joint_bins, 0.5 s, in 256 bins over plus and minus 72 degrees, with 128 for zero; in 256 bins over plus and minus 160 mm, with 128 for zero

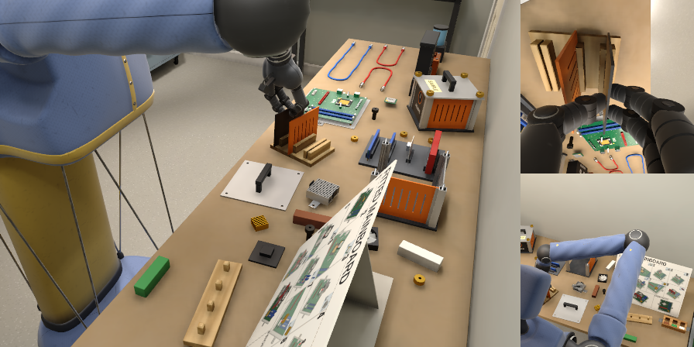R joints 99 5 -98 120 -61 -8 45, 512 277 110, 7 37 -93, -94 34 7, 0, tips 0 -11 176, 15 10 178, -15 9 178. Torso joints 647. Base. Camera 837 -772 662, -30 76 -57, 93 37 1

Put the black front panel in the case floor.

136 129 135 129 125 138 132 0 128 128 128 128 127 127 128 128 128 129 128 128 128
